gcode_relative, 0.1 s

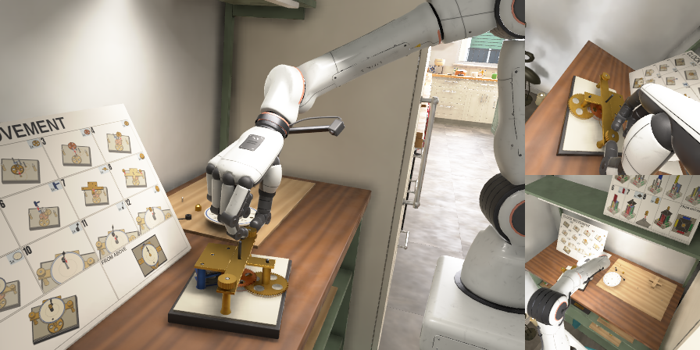R 505 288 60, 1 6 -100, 13 99 6, 7, tips 23 45 154, 26 87 156, 9 61 101, -14 57 91, -30 56 81. Camera 185 929 390, 40 -87 -29, -90 -44 7

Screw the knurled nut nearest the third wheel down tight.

G91 G1 X-0.6 Y-1.6 Z0.5 A0.0 B0.3 C-6.2 S0.0
M100 (thumb) 0.0 2.4 0.1
M100 (index) -0.2 -1.9 0.2
M100 (middle) 0.0 -0.5 -2.4
M100 (ring) 0.1 -0.3 -1.6
